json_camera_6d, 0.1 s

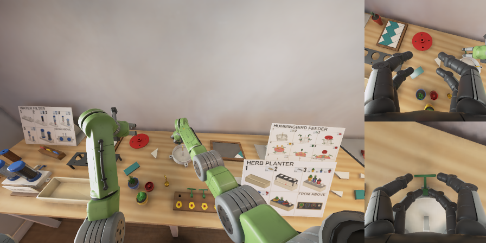R -25 142 935, -9 49 87, 96 -18 20, 46, tips 18 -31 147, 18 30 147, -18 13 147, -18 -13 147. L -284 52 611, -12 18 98, 98 -12 14, 48, tips 18 32 147, 18 -32 147, -18 -32 147, -18 32 147. Base. Camera 769, 0 -76 -65
{"right": {"position": [-0.025, 0.142, 0.935], "rotation": [-0.251, -0.856, 0.453, 0.964, -0.177, 0.200], "gripper": 0.046, "thumb": [0.018, -0.031, 0.147], "index": [0.018, 0.030, 0.147], "middle": [-0.018, 0.013, 0.147], "ring": [-0.018, -0.013, 0.147]}, "left": {"position": [-0.284, 0.052, 0.611], "rotation": [-0.146, -0.977, 0.157, 0.982, -0.124, 0.144], "gripper": 0.048, "thumb": [0.018, 0.032, 0.147], "index": [0.018, -0.032, 0.147], "middle": [-0.018, -0.032, 0.147], "ring": [-0.018, 0.032, 0.147]}, "base": [0.000, 0.000, 0.000]}

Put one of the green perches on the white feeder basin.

{"right": {"position": [-0.024, 0.146, 0.938], "rotation": [-0.252, -0.856, 0.451, 0.964, -0.177, 0.200], "gripper": 0.046, "thumb": [0.018, -0.031, 0.147], "index": [0.018, 0.030, 0.147], "middle": [-0.018, 0.002, 0.144], "ring": [-0.018, -0.002, 0.144]}, "left": {"position": [-0.284, 0.052, 0.611], "rotation": [-0.146, -0.977, 0.157, 0.982, -0.123, 0.144], "gripper": 0.048, "thumb": [0.018, 0.032, 0.147], "index": [0.018, -0.033, 0.147], "middle": [-0.018, -0.033, 0.147], "ring": [-0.018, 0.033, 0.147]}, "base": [0.000, 0.000, 0.000]}
